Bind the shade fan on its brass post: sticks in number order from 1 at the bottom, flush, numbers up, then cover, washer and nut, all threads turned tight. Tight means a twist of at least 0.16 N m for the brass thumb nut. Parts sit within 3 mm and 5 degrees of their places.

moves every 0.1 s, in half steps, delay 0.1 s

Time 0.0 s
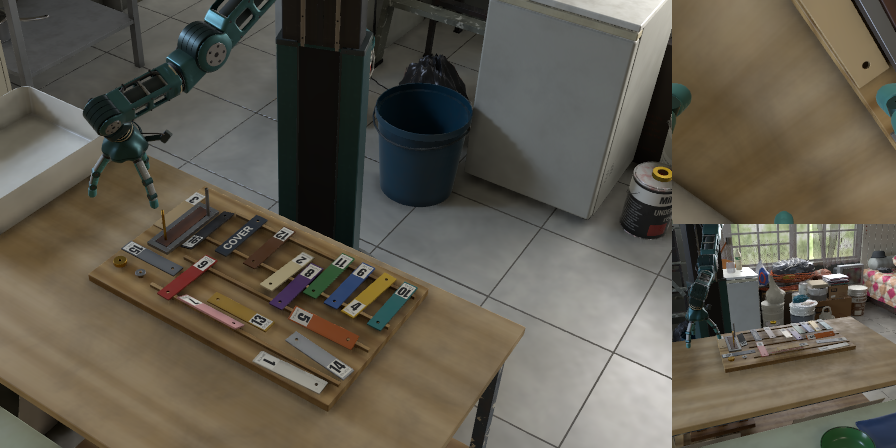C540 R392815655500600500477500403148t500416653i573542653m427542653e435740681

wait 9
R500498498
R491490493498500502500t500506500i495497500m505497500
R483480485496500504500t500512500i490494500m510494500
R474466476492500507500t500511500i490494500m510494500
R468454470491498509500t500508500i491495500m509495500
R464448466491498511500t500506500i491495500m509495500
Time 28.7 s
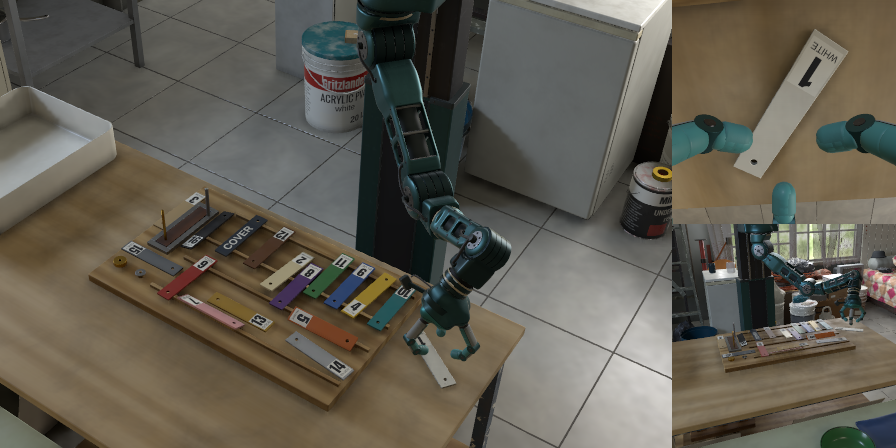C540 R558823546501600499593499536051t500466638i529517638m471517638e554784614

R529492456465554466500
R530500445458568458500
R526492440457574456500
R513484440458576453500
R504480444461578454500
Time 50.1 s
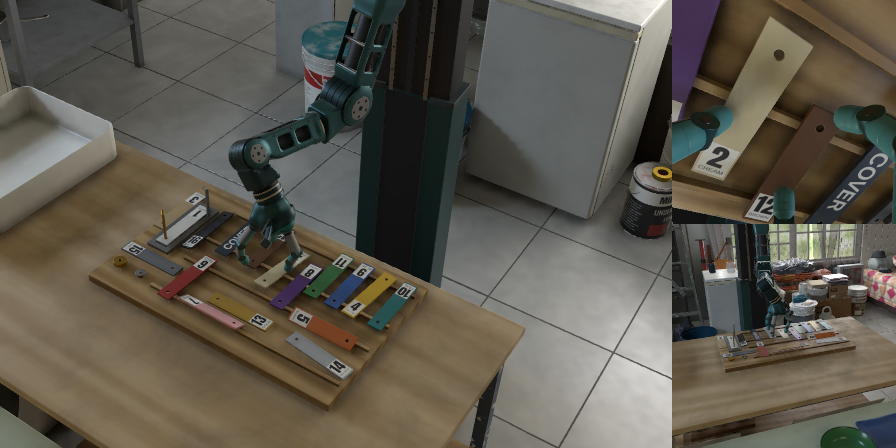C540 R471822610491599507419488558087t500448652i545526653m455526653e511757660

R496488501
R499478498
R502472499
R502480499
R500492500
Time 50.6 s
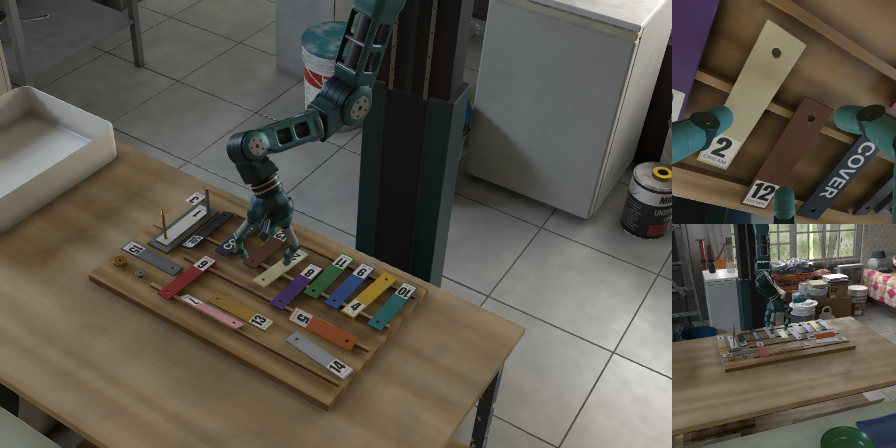C540 R471818610490599507419488558087t500448652i545526653m455526653e511757661

hold
hold
R505500496497516497500t500503501i498499500m502499500
R510500492492534494500t500509499i493496498m507496498
R516500490488552489500t500512493i490494493m510494493
R517500488487564488500t500512489i490494490m510494490
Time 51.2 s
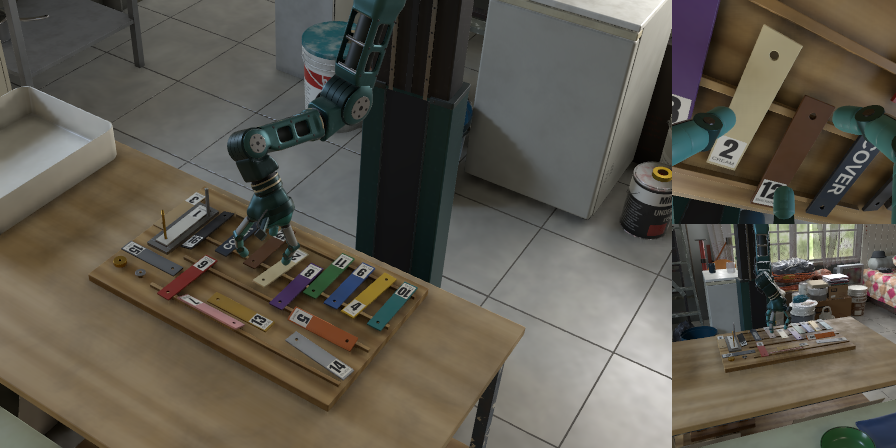C540 R472817609494600505429493570076t500454651i540523651m460523651e513758663

R522498484491576493500t500506493i494497493m506497493
R525498481495580498500t500504494i496498493m504498493
R525500481498576501500i497498495m503498495
R522500484498568501500
R517500488498554501500t500501499i499500500m501500500
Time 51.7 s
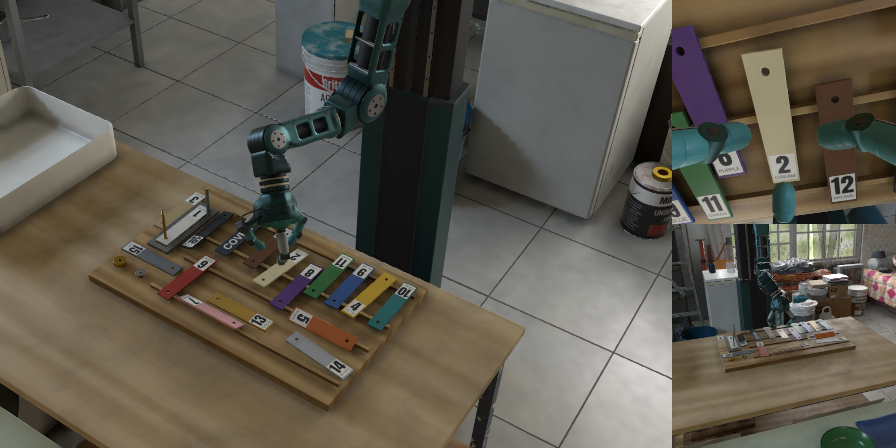C540 R478817604500600500486500599052t500465640i530517639m470517639e522761669

R512500492500540500500t500501503i496498498m504498498
R504500494500522500500t500499502i500500499m500500499
Rt500501500i500500499m500500499
Rt500501497
hold
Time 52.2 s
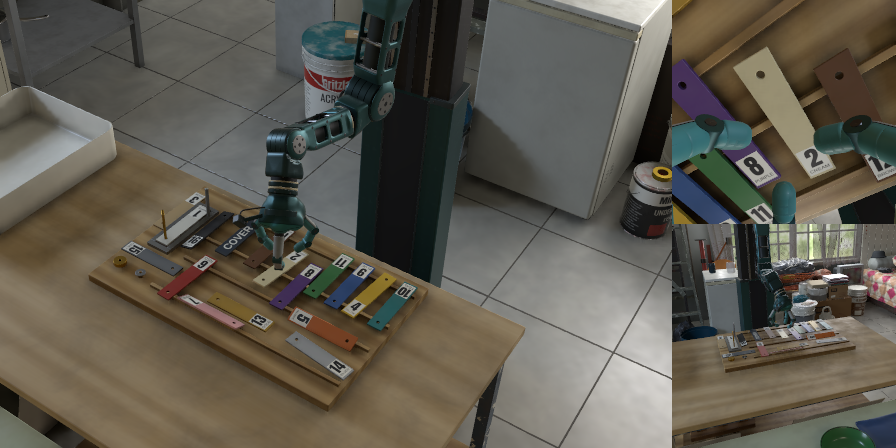C540 R479817603500600500511500599050t500466640i529516638m471516638e524761671

R502504499498500501500
R502522499492502507500
R500542500485504512500
R501542502486502509500
R501530502
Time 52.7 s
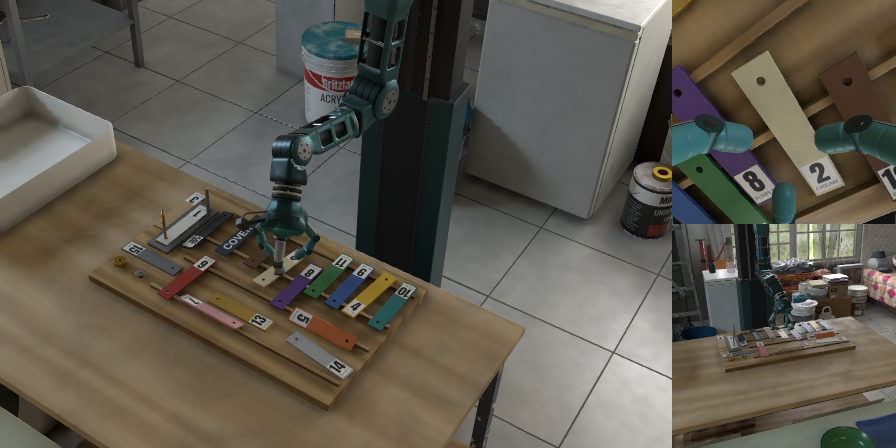C540 R480823602495600492512508599050t500466639i529517638m471517638e527762674

R500522500
R499522498
R499518498
R500512500
hold
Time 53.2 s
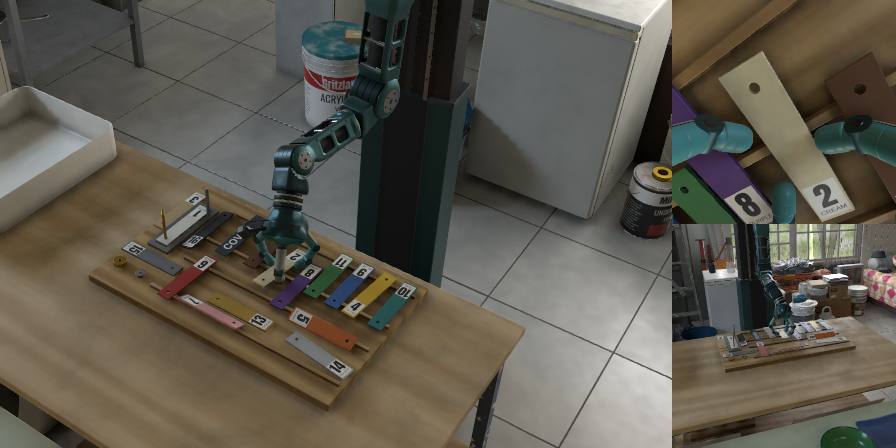C540 R480828602495599492512509599050t500466639i529517638m471517638e527762674

hold
R500500500
Rt500505498i496498499m504498499
hold
hold
Ri499499499m504498499
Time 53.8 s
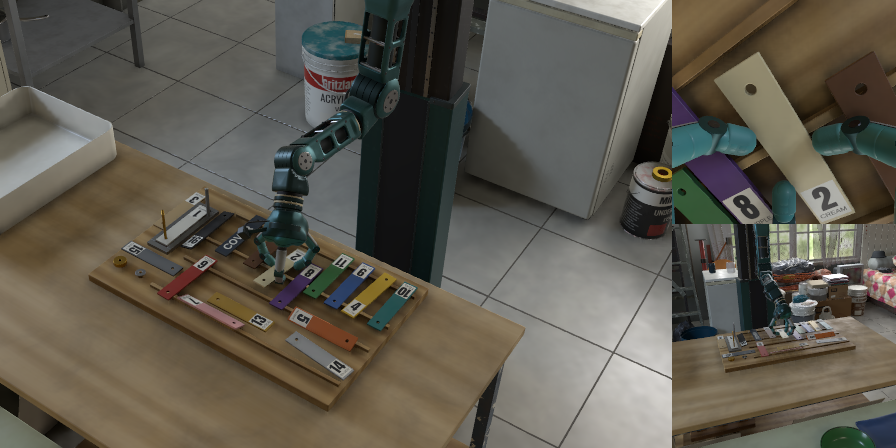C540 R480829602494599492512509599043t500471637i526515638m474515637e527762674

Rm504498499
Rt500498500
Ri496498498m503498498
Rt500500499i494496497m504497497
hold
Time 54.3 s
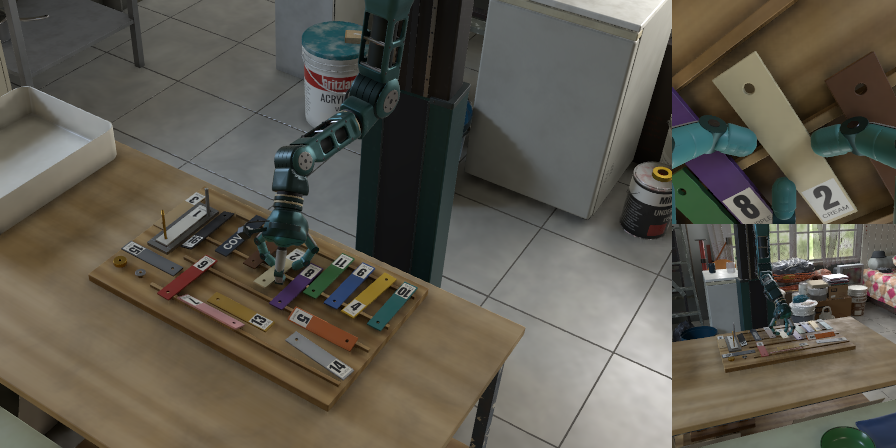C540 R479828602494599492512509599041t500469637i526515636m477513636e527762674

Rt500503498i493496498m506497498
R500490500
R498470501504500499500
R492446503505500496500
R483424506507500495500
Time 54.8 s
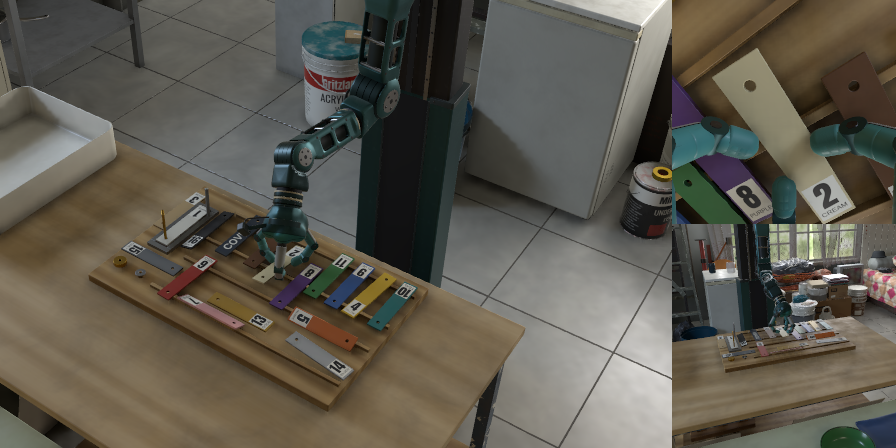C540 R479823603495600493512507599039t500471635i526515638m478512636e527762674

R469412513507500495500
R454406520508500493500
R437422531508498493500
R416448540507496495500
R402476547506494498500
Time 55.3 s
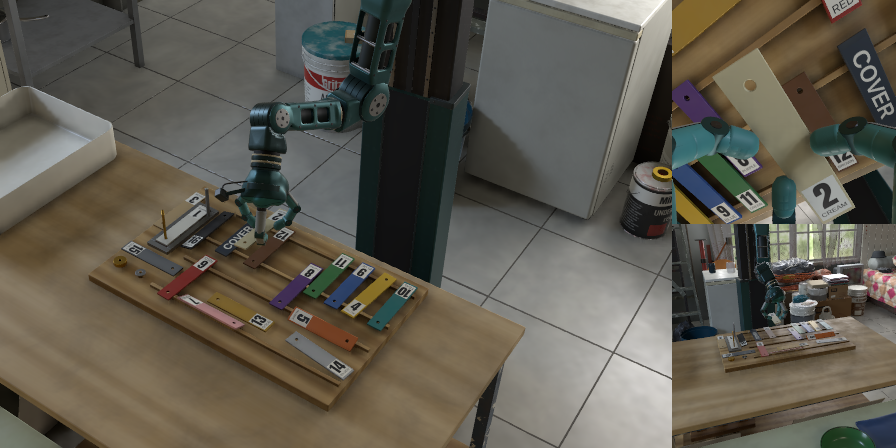C540 R466803609500600499511501599039t500471635i526515638m478512636e518760668

R399492550502494499500
R399498550502494499500
R400500552500494500500m503498498
R401500550500494500500i494497497
R406506548
